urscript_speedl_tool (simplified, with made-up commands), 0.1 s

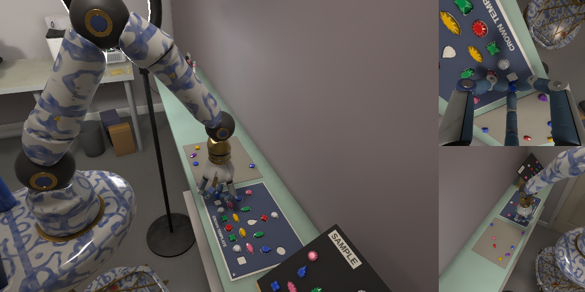R 5 596 531, -1 100 -1, -75 0 67, 15, tips 0 -15 132, 14 8 132, -14 7 132. Base. Camera 1467, 1 60 80, 100 -1 0

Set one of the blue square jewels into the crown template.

speedl(in_tool([0.001, -0.001, 0.021, 0.00, 0.00, 0.00]), a=5)
rq_move(254)
set_thumb([0.000, 0.000, 0.000])
set_index([0.000, 0.000, 0.000])
set_middle([0.000, 0.000, 0.000])
set_base([0.000, 0.000, 0.00])
